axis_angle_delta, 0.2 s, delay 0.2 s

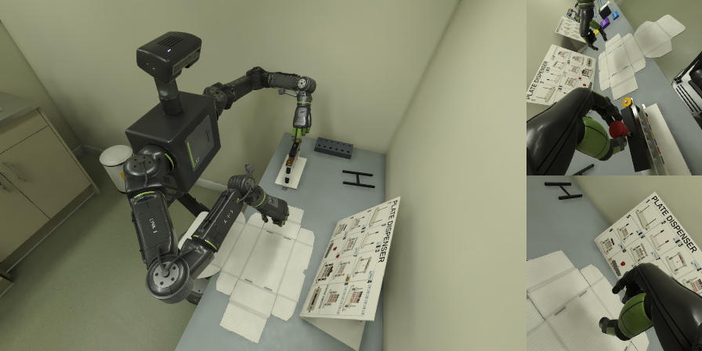R 414 -104 172, 0 0 -100, 94 33 0, 28, tips 15 17 124, 15 76 125, 6 43 74, -10 40 66, -21 39 59. L 384 317 223, 1 0 -100, -15 99 0, 23, tips 15 -26 125, 24 -64 125, 6 -64 125, -10 -43 56, -22 -42 51. Base. Camera 524 -580 897, -22 66 -72, 95 32 1

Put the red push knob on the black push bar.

right position: 0.0 0.0 0.0; rotation: 0.26 0.97 0.01 0.1; gripper: 2.7; thumb: 0.0 -0.1 0.0; index: 0.0 0.1 0.0; middle: 0.0 0.0 0.0; ring: 0.0 0.0 0.0; little: 0.0 0.0 -0.1
left position: -0.2 0.2 -1.4; rotation: 0.36 0.93 -0.10 0.5; gripper: 0.8; thumb: 0.1 -1.5 -0.4; index: -0.1 0.7 -0.2; middle: 0.0 0.7 -0.2; ring: 0.0 0.0 0.0; little: 0.0 0.0 0.0
base: 0.0 0.0 0.0
